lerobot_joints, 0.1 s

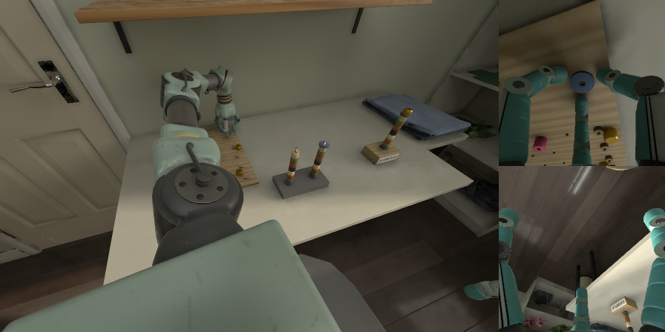R joints 117 18 -103 100 -96 98 138, 451 -33 227, 0 0 -100, 0 100 0, 142, tips 0 -82 147, 71 41 147, -71 41 147. L joints 74 90 -95 47 -102 90 -63, 243 796 24, 0 0 -100, 99 15 0, 39, tips 0 28 147, 24 -14 147, -24 -14 147. Torso joints 253. Base. Head 67 46. Camera 55 78 549, 27 64 -72, 92 -38 0
{"right_j1.pos": 116.7, "right_j2.pos": 17.9, "right_j3.pos": -103.0, "right_j4.pos": 100.3, "right_j5.pos": -95.6, "right_j6.pos": 98.2, "right_j7.pos": 137.7, "right_grip.pos": 100, "right_thumb_x.pos": 0.0, "right_thumb_y.pos": -81.8, "right_thumb_z.pos": 146.7, "right_index_x.pos": 70.7, "right_index_y.pos": 40.8, "right_index_z.pos": 146.7, "right_middle_x.pos": -70.7, "right_middle_y.pos": 40.8, "right_middle_z.pos": 146.7, "left_j1.pos": 74.3, "left_j2.pos": 89.8, "left_j3.pos": -94.6, "left_j4.pos": 46.7, "left_j5.pos": -102.2, "left_j6.pos": 89.6, "left_j7.pos": -62.6, "left_grip.pos": 28, "left_thumb_x.pos": 0.0, "left_thumb_y.pos": 27.7, "left_thumb_z.pos": 146.9, "left_index_x.pos": 23.8, "left_index_y.pos": -14.1, "left_index_z.pos": 146.9, "left_middle_x.pos": -24.0, "left_middle_y.pos": -14.0, "left_middle_z.pos": 146.8, "t1.pos": 252.6, "forward.pos": 0.0, "left.pos": 0.0, "turn_left.pos": 0.0, "pan.pos": 67.4, "tilt.pos": 45.8}

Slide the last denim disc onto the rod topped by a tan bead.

{"right_j1.pos": 116.7, "right_j2.pos": 17.9, "right_j3.pos": -103.0, "right_j4.pos": 100.3, "right_j5.pos": -95.6, "right_j6.pos": 98.2, "right_j7.pos": 137.7, "right_grip.pos": 100, "right_thumb_x.pos": 0.0, "right_thumb_y.pos": -81.8, "right_thumb_z.pos": 146.7, "right_index_x.pos": 70.7, "right_index_y.pos": 40.8, "right_index_z.pos": 146.8, "right_middle_x.pos": -70.7, "right_middle_y.pos": 40.8, "right_middle_z.pos": 146.8, "left_j1.pos": 74.2, "left_j2.pos": 90.0, "left_j3.pos": -94.7, "left_j4.pos": 47.0, "left_j5.pos": -102.0, "left_j6.pos": 89.3, "left_j7.pos": -62.4, "left_grip.pos": 19, "left_thumb_x.pos": 0.0, "left_thumb_y.pos": 18.7, "left_thumb_z.pos": 146.9, "left_index_x.pos": 16.3, "left_index_y.pos": -9.1, "left_index_z.pos": 146.9, "left_middle_x.pos": -16.5, "left_middle_y.pos": -10.0, "left_middle_z.pos": 146.8, "t1.pos": 252.6, "forward.pos": 0.0, "left.pos": 0.0, "turn_left.pos": 0.0, "pan.pos": 67.3, "tilt.pos": 45.8}
